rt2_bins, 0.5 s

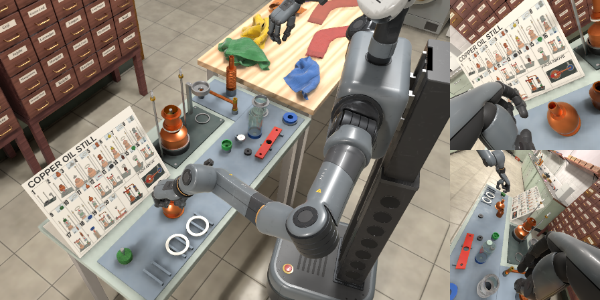R 365 -296 1119, 0 0 -100, 67 74 0, 9, tips 17 34 123, 25 60 124, 6 59 125, -13 40 67. L 531 362 911, 2 -1 -100, -100 1 -2, 9, tips 17 -28 107, 25 -63 108, 6 -44 74, -13 -40 66. Base. Camera 141 992 1956, 22 -63 -74, -95 -32 0

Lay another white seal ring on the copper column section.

0 128 128 128 128 128 128 231 128 128 128 128 128 128 128 128 128 128 128 128 123 175 67 130 131 140 232 128 127 128 128 128 128 128 128 128 128 128 128 128 128 128
